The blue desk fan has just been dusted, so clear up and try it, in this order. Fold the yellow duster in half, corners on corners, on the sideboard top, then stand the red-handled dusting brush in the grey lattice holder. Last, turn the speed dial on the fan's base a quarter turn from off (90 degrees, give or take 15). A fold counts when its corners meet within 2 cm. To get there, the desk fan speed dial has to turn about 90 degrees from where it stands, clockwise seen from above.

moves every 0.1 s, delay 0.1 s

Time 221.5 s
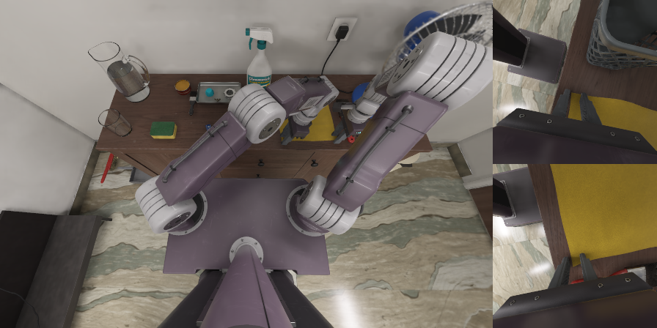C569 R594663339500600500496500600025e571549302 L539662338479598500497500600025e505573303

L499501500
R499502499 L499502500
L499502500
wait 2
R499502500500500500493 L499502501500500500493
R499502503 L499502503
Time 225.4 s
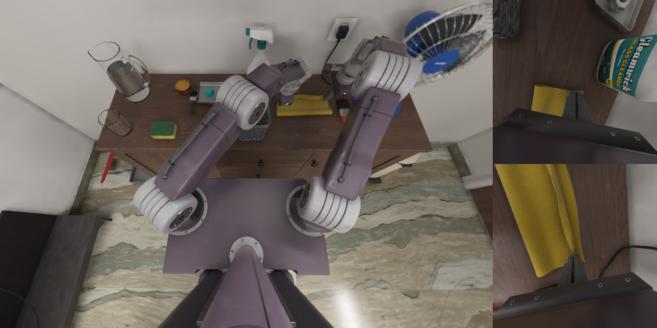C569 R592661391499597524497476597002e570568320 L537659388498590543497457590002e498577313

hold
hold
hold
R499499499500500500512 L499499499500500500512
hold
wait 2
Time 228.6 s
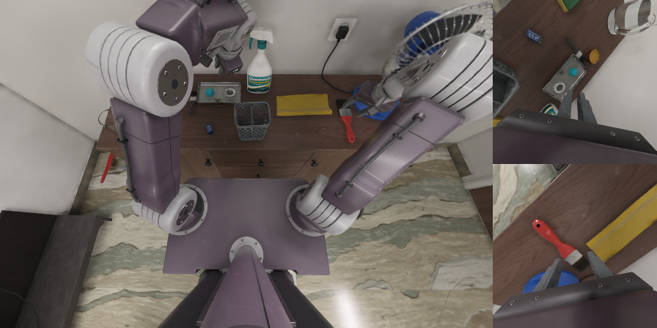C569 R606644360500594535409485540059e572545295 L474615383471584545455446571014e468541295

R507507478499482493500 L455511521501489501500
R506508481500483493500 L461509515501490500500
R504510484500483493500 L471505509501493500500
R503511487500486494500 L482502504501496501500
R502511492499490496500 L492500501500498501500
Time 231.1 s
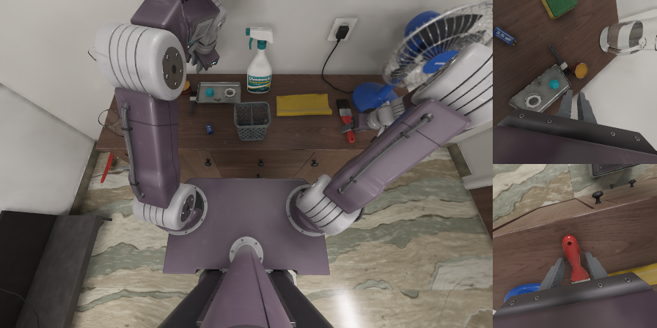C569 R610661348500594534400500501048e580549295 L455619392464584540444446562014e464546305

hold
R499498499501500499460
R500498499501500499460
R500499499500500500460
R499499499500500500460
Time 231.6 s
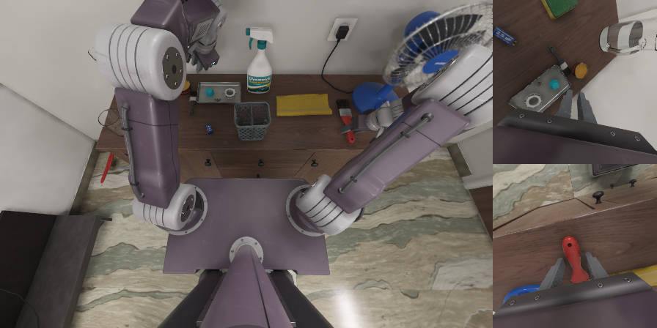C569 R610662348501594535400500501044e580549296 L455619392464584540444446562014e464546305

R499499499500500500490
R499499500500500500490
R499499500500500500490
hold
hold
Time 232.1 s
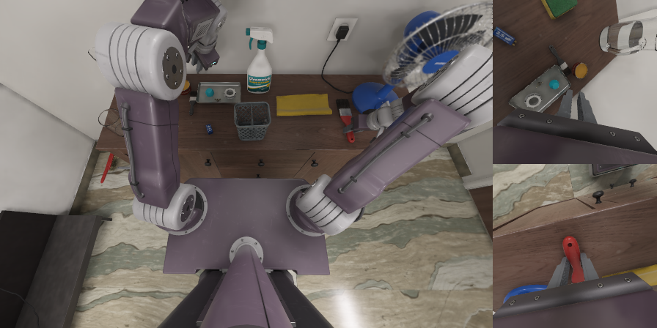C569 R610662349500594535400500501028e580550296 L455619392464584540444446562014e464546305

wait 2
R497488498498502502500
R494475496496504504500
R490461494494507506500
R486452492492509508500
R481449489490511510500
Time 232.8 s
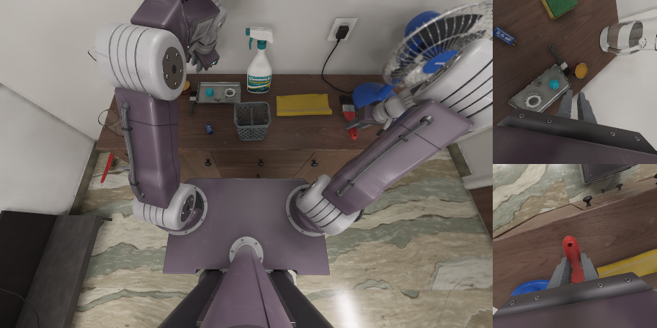C569 R606648347495596527401492511028e574544291 L455619392464584540444446562014e464546305

R476452488488512511500
R472456488488512512500
R468458488489512512500
R464460488489512512500
R461462488489512511500
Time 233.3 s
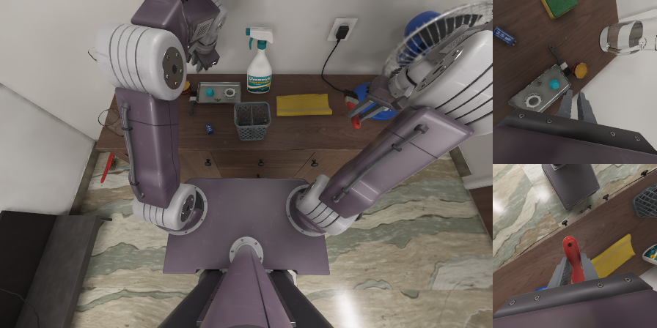C569 R594627341482598511408479533028e568540287 L455620392464584540444446562014e464546305

R458464490489512512500
R455465492489512512500
R453468493488512512500
R451469494489513512500
R450471496489513513500
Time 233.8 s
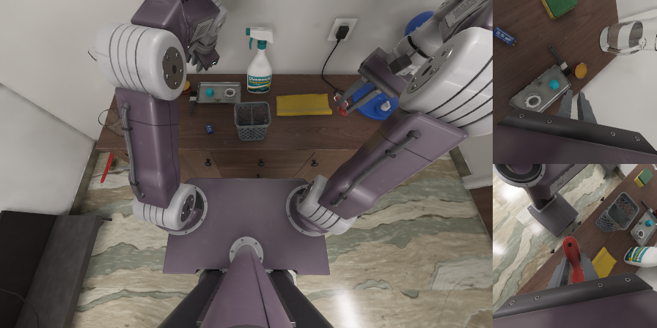C569 R572609337465594497423473558028e562538286 L455620392464584540444446562014e464546305

R449472498489512513500
R448474500489512512500
R447476502489512512500
R447478504489512513500
R448480506489513513500
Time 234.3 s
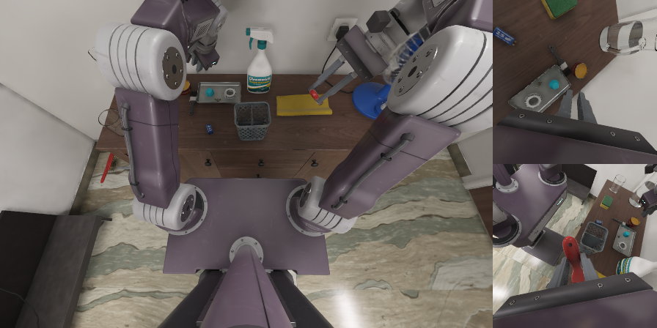C569 R545596337445583489444474579028e557537286 L455619392464584540444446562014e464546305

R448482507489513512500
R449484508490513512500
R450486509490513512500
R451487510489513513500
R452490510489513513500
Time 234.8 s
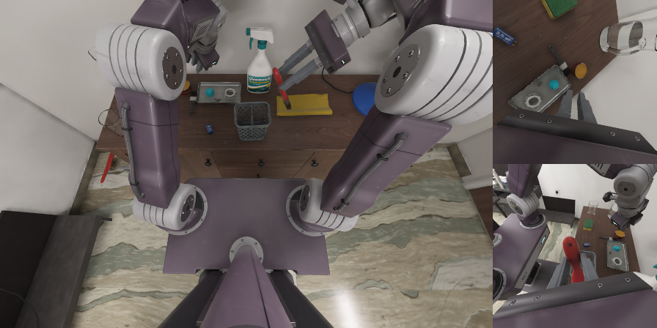C569 R520588341428568488469483593028e554537287 L455619392464584540444446562014e464546305

R453492510490513512500
R454494509490513511500
R456496508491512510500
R465498506493509508500
R476499504495506506500
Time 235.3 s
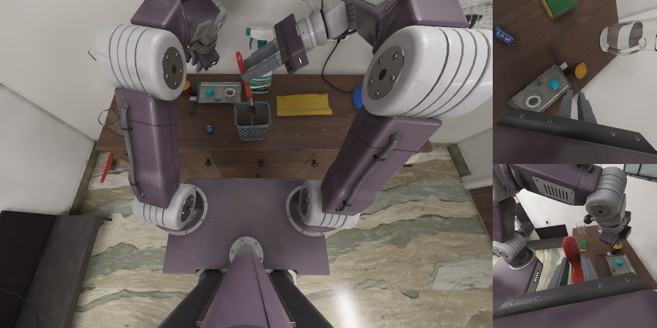C569 R496586346414551494491497600028e550537288 L455620392464584540444446562014e464546305

R488499502
R496499501500502502500
hold
hold
R500508499
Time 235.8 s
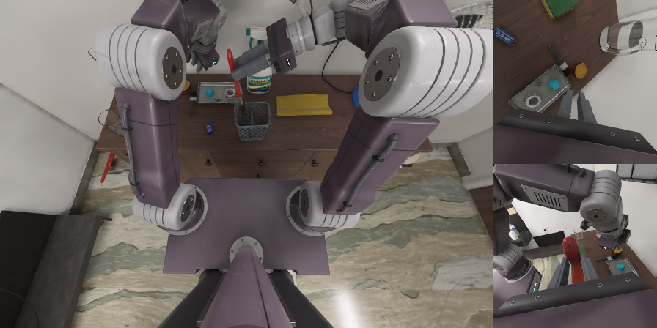C569 R492586347412547496496500600028e549537288 L455620392464584540444446562014e464546305

R500518500
R500527500
R500532500
R500535499500500500500
R500535498
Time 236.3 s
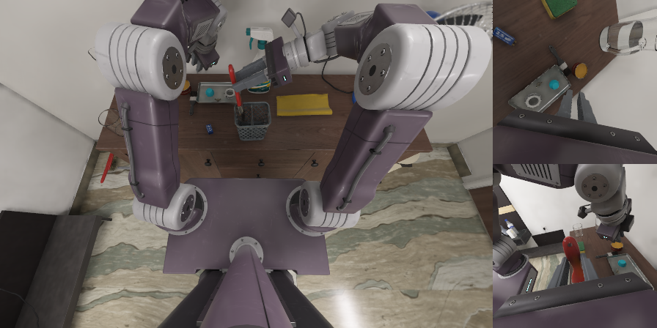C569 R492600347412546496496500600028e549539293 L455620392464584540444446562014e464546305

R501535498
R501534499
R500532499
R500528499
R500521499
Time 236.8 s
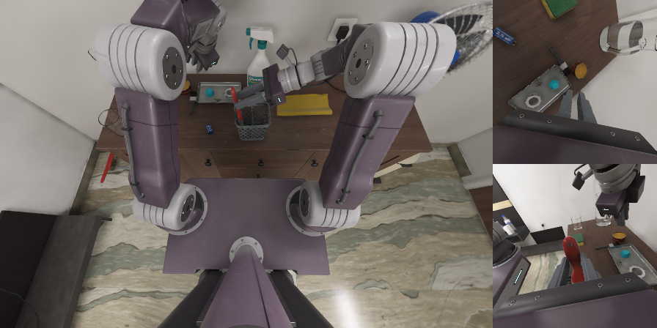C569 R492617347412546496495500600028e549543300 L455620392464584540444446562014e464546305

R500514499
R500507499
hold
hold
R500499499
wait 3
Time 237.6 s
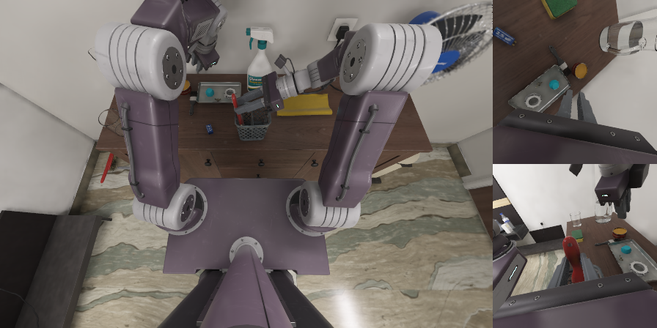C569 R492622347412547496496500600028e550546304 L455620392464584540444446562014e464546305

R500499499500500500529
hold
hold
hold
hold
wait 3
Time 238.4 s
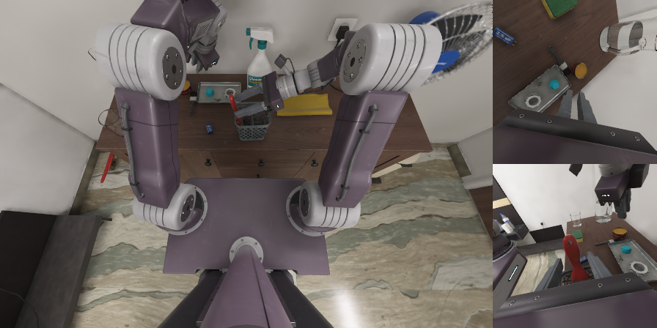C569 R492622347412547496496500600057e550546304 L455620392464584540444446562014e464546305

R504499499
R514496499
R526492501500502500500
R537488503499508499500
R545486503499513499497
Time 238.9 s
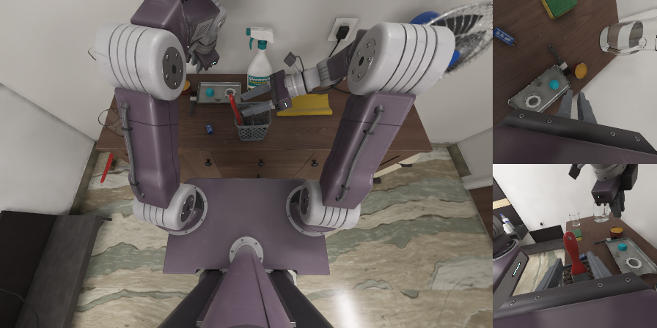C569 R500620348412547498498500600057e552545303 L455620392464584540444446562014e464546305

R549488502499517498500
R551492502499518498500
R554496502498518498500
R557499502498517498500
R558502502499515498500
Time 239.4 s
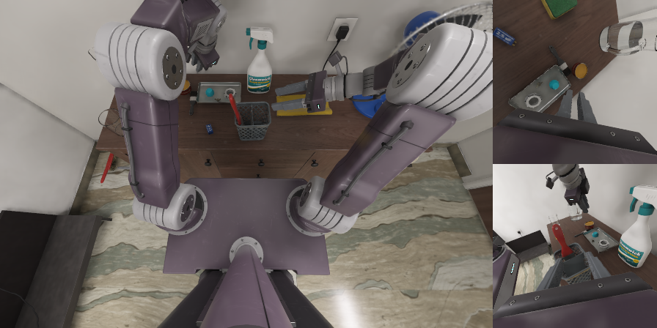C569 R527615350416549524529502596054e561540292 L455619392464584540444446562014e464546305

R559503502499514498500
R559505501499514498500
R558506501499514498500
R558507501499513498500
R558508501499513498500
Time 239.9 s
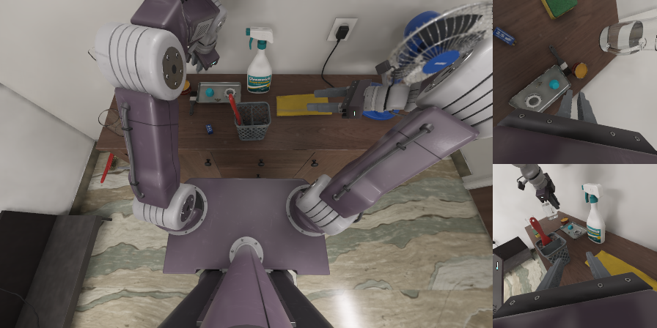C569 R561618350427552545554503584054e574542287 L455619392464584540444446562014e464546305

R559509502499513498500
R559510502499513498500
R558510502499513498500
R558511502499513498497
R559511503499514499500
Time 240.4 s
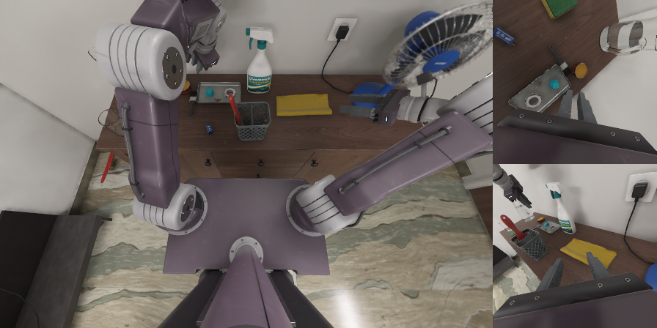C569 R589623351439554558570503571054e584547286 L455620392464584540444446562014e464546305

R559512504499514499500
R558513505499514498500
R558514506499515497500
R558515507499516497500
R557517509499517498500
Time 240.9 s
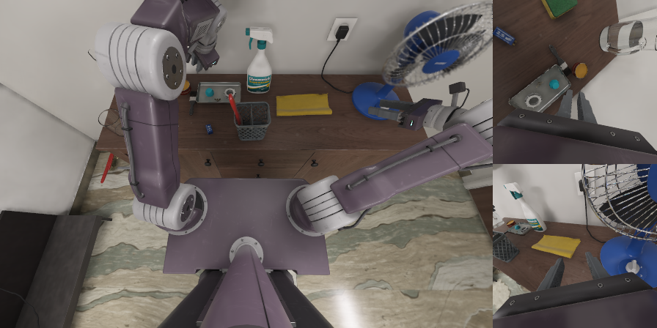C569 R620630354456557570585503552051e597558285 L455619392464584540444446562014e464546305

R556519512499519498500
R553521515500519498500
R545523520500517497500
R534523523499514498500
R520518521
